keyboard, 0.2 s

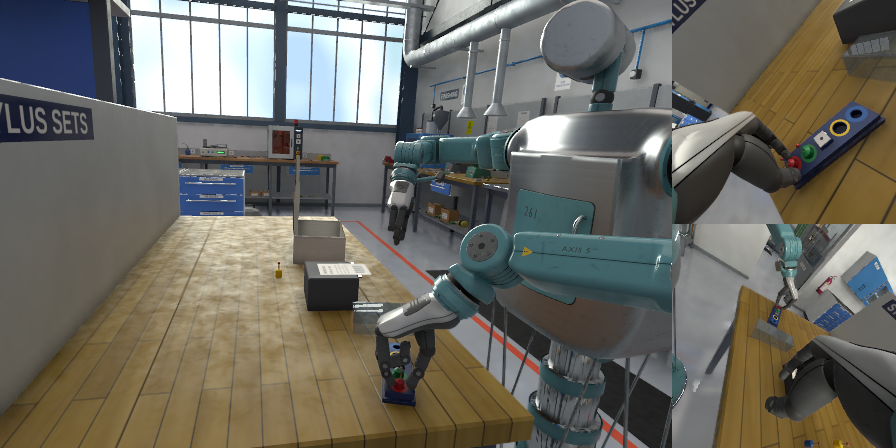R 165 227 929, 1 100 0, -39 0 -92, 18, tips 15 23 124, 15 70 126, 6 43 74. L 107 333 506, 0 100 0, 100 0 -10, 7, tips 15 -30 124, 16 -60 125, 7 -45 63. Base. Camera 365, 1 21 98, 100 -5 0

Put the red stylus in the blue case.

R> x1 L> z9 thumb 0 2 0 index 0 -6 0 middle 0 1 5
